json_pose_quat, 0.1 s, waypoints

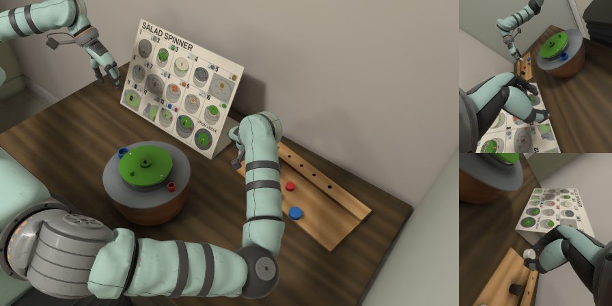R 557 -194 148, 26 -8 -96, 29 96 0, 10, tips 13 24 104, 13 54 105, 5 38 53. L 465 206 226, 0 0 -100, -17 99 0, 24, tips 13 -14 104, 13 -64 105, 6 -36 62. Base. Camera -8 -572 878, 54 40 -74, 62 -78 3
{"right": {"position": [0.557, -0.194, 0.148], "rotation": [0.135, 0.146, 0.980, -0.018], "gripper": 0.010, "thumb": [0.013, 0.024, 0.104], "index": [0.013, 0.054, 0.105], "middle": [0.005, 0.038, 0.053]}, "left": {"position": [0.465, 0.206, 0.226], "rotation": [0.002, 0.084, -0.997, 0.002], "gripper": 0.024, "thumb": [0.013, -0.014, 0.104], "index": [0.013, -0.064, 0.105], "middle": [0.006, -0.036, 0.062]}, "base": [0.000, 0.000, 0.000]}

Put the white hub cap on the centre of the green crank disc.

{"right": {"position": [0.484, -0.136, 0.185], "rotation": [0.132, 0.048, 0.990, -0.003], "gripper": 0.000, "thumb": [0.014, 0.033, 0.101], "index": [0.014, 0.046, 0.102]}, "left": {"rotation": [0.001, 0.083, -0.997, -0.001], "thumb": [0.013, -0.013, 0.105], "index": [0.013, -0.065, 0.105], "middle": [0.006, -0.036, 0.063]}}
